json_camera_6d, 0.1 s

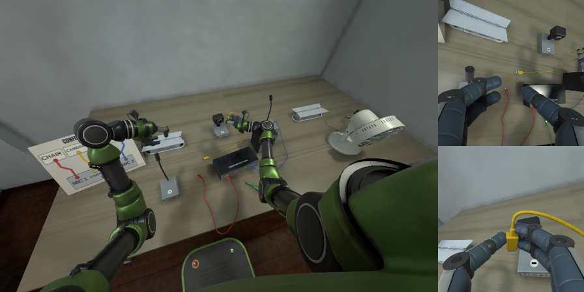R 60 -171 905, -62 -44 65, 78 -27 56, 9, tips 0 -13 144, 12 11 146, -12 14 146. L -242 -35 605, 14 15 98, 89 -46 -6, 26, tips 0 22 146, 12 -21 146, -12 -21 147. Base. Camera 1562, 0 -63 -78
{"right": {"position": [0.060, -0.171, 0.905], "rotation": [0.074, -0.857, -0.510, 0.781, -0.268, 0.563], "gripper": 0.009, "thumb": [0.000, -0.013, 0.144], "index": [0.012, 0.011, 0.146], "middle": [-0.012, 0.014, 0.146]}, "left": {"position": [-0.242, -0.035, 0.605], "rotation": [-0.438, -0.877, 0.196, 0.888, -0.457, -0.060], "gripper": 0.026, "thumb": [0.000, 0.022, 0.146], "index": [0.012, -0.021, 0.146], "middle": [-0.012, -0.021, 0.147]}, "base": [0.000, 0.000, 0.000]}

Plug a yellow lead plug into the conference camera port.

{"right": {"position": [0.041, -0.166, 0.954], "rotation": [-0.031, -0.833, -0.553, 0.862, -0.303, 0.408], "gripper": 0.000, "thumb": [0.000, -0.004, 0.140], "index": [0.012, 0.005, 0.143], "middle": [-0.012, 0.006, 0.143]}, "left": {"position": [-0.242, -0.035, 0.605], "rotation": [-0.438, -0.877, 0.197, 0.887, -0.457, -0.061], "gripper": 0.026, "thumb": [0.000, 0.023, 0.146], "index": [0.012, -0.020, 0.146], "middle": [-0.012, -0.021, 0.147]}, "base": [0.000, 0.000, 0.000]}
